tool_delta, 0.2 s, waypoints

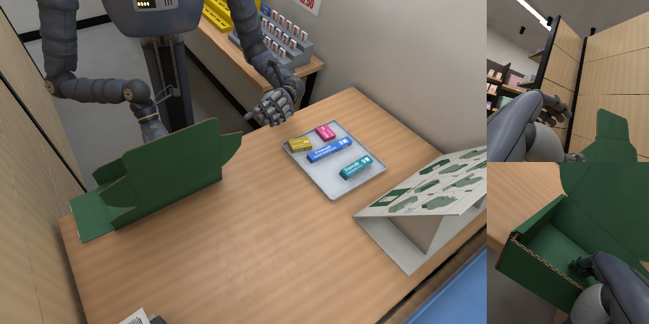R -201 724 558, 5 100 -8, 53 -9 -85, 96, tips 15 -12 123, 21 105 124, 4 107 124, -12 107 122, -28 103 103. L 45 500 537, -77 16 -62, -31 75 59, 57, tips 15 -11 125, 21 -82 126, 4 -83 125, -12 -84 122, -28 -86 109. Base. Camera 734, 3 79 61, 100 -4 0

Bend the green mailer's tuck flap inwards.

R500498510505501500500t500500500i500500500m501499502r500499500l500501499 L504478502506501507501t500500500i500500500m500500500r500501500l500500500 B500500500
